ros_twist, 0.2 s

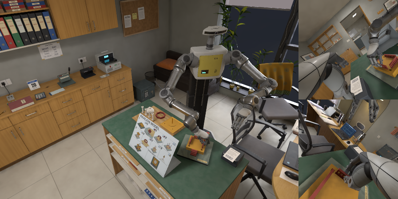R 691 -199 72, 1 6 -100, 44 90 6, 2, tips 18 46 131, 25 65 134, 6 63 133, -11 43 71. L 697 30 232, 28 -31 -91, -62 67 -42, 104, tips 9 10 133, 25 -112 135, 6 -113 135, -11 -113 131. Base. Camera 1665 -641 1183, -83 3 -56, 7 100 -5

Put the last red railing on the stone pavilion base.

right_twist: {linear: {x: 0.000, y: 0.000, z: 0.000}, angular: {x: 0.00, y: 0.00, z: 0.00}}
right_gripper: {position: 0.001}
right_thumb: {thumb_x: -0.016, thumb_y: -0.084, thumb_z: 0.035}
right_index: {index_x: 0.006, index_y: 0.044, index_z: 0.016}
right_middle: {middle_x: 0.001, middle_y: 0.038, middle_z: 0.018}
right_ring: {ring_x: 0.000, ring_y: 0.000, ring_z: 0.000}
left_twist: {linear: {x: 0.000, y: 0.000, z: 0.000}, angular: {x: 0.00, y: 0.00, z: 0.00}}
left_gripper: {position: 0.104}
left_thumb: {thumb_x: 0.000, thumb_y: 0.000, thumb_z: 0.000}
left_index: {index_x: 0.000, index_y: 0.000, index_z: 0.000}
left_middle: {middle_x: 0.000, middle_y: 0.000, middle_z: 0.000}
left_ring: {ring_x: 0.000, ring_y: 0.000, ring_z: 0.000}
cmd_vel: {linear: {x: 0.000, y: 0.000}, angular: {z: 0.00}}
